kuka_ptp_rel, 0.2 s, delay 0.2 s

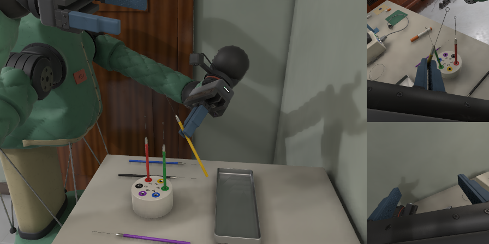R joints -5 71 63 134 67 -77 -141, 497 -604 421, 98 -10 -15, -12 -98 -16, 110. L joints 70 -16 -56 80 94 -72 112, 585 -518 173, -42 -76 -50, -60 64 -47, 5. Torso joints 443. Camera 649 -1145 493, -10 90 -43, 99 11 0

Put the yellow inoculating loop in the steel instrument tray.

L: PTP_REL {A1 1.31, A2 -0.88, A3 -0.18, A4 -3.15, A5 1.02, A6 -3.25, A7 -9.03}
L: GRIP(0.0)
